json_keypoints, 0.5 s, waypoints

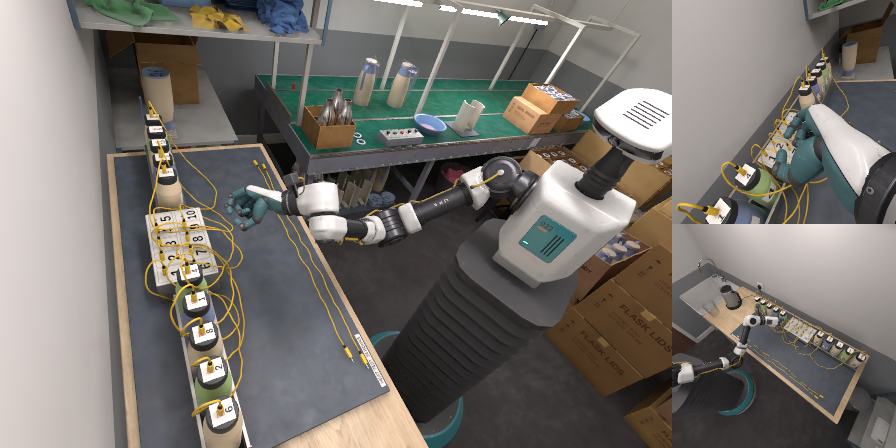R 612 -547 284, 80 -15 -58, -15 -99 4, 9, tips 18 30 107, 18 65 108, 6 44 74, -10 40 66, -21 40 59. Base. Camera 934 -61 870, -62 -39 -68, -68 70 21
{"arm": {"points": [515.4, -529.6, 354.0, 613.8, -532.7, 283.8, 609.4, -561.7, 285.0], "thumb": [17.7, 29.7, 106.7], "index": [17.5, 64.6, 107.8], "middle": [6.4, 43.6, 74.4], "ring": [-9.5, 40.0, 65.6], "little": [-21.4, 39.5, 59.3]}, "base": [0.0, 0.0, 0.000]}

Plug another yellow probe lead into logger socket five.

{"arm": {"points": [515.3, -531.0, 353.5, 613.6, -534.1, 283.3, 609.2, -563.0, 284.4], "thumb": [17.7, 29.8, 106.7], "index": [17.3, 64.3, 107.7], "middle": [6.3, 43.7, 74.6], "ring": [-9.6, 40.3, 64.9], "little": [-21.2, 39.6, 59.4]}, "base": [17.4, 57.9, 0.000]}
